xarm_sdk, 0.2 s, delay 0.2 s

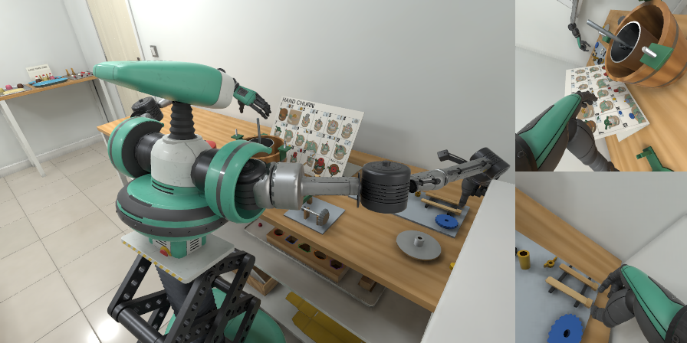R 584 -656 75, 2 8 -100, 99 -14 1, 16, tips 15 25 125, 15 69 125, 6 43 74, -10 40 66, -21 39 60. L 626 172 224, 45 -3 -89, 7 100 0, 96, tips 15 26 115, 21 -119 116, 4 -120 117, -13 -120 113, -27 -114 95. Base. Camera -348 -585 669, 67 53 -52, 58 -81 -9
right.set_servo_cartesian([583.8, -655.6, 75.5, 179.6, -4.6, 81.7])
right.set_gripper_position(141)
right.move_thumb(14.9, 25.1, 124.6)
right.move_index(15.0, 68.7, 125.2)
right.move_middle(6.2, 43.5, 74.5)
right.move_ring(-9.7, 40.4, 65.9)
right.move_little(-21.3, 39.3, 59.7)
left.set_servo_cartesian([625.9, 172.0, 224.1, 179.8, 27.0, 175.9])
left.set_gripper_position(850)
left.move_thumb(14.7, 26.0, 115.3)
left.move_index(20.7, -119.2, 115.8)
left.move_middle(4.1, -119.9, 116.6)
left.move_ring(-12.7, -120.4, 113.3)
left.move_little(-27.4, -113.8, 95.2)
base.move(0.0, 0.0, 0.0)

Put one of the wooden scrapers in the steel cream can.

right.set_servo_cartesian([583.2, -655.3, 64.2, 179.6, -4.4, 81.7])
right.set_gripper_position(140)
right.move_thumb(15.0, 24.9, 124.6)
right.move_index(14.7, 69.1, 124.9)
right.move_middle(6.1, 43.4, 74.5)
right.move_little(-21.1, 39.4, 59.8)
left.set_servo_cartesian([625.8, 172.4, 224.1, 179.8, 27.0, 175.9])
left.move_thumb(15.2, 26.9, 114.7)
left.move_index(20.7, -119.2, 115.9)
left.move_middle(4.1, -119.9, 116.7)
left.move_ring(-12.6, -120.4, 113.2)
left.move_little(-28.2, -115.7, 92.9)
